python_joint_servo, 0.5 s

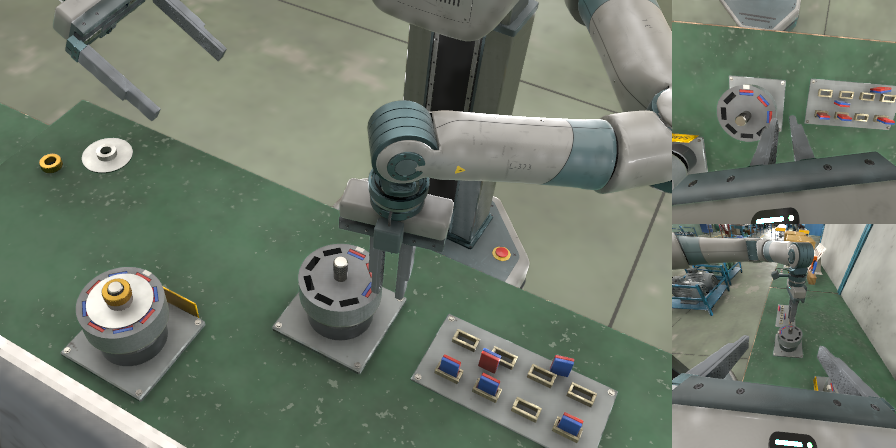R joints 67 34 -33 93 -70 88 -32, 627 -100 320, -4 86 -51, 100 1 -5, 128. L joints 89 40 -82 94 90 -98 -110, 646 240 133, 0 0 -100, -27 96 0, 21. Torso joints 686. Camera 1182 503 936, -55 -36 -75, -55 84 0
right.servo_j([1.177, 0.594, -0.571, 1.626, -1.218, 1.528, -0.561])
right.gripper.move(0.128)
left.servo_j([1.551, 0.700, -1.423, 1.642, 1.563, -1.704, -1.923])
left.gripper.move(0.021)
torso.move(0.686)

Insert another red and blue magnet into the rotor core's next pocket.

right.servo_j([1.177, 0.594, -0.571, 1.625, -1.218, 1.528, -0.562])
left.servo_j([1.531, 0.788, -1.411, 1.634, 1.551, -1.700, -1.598])
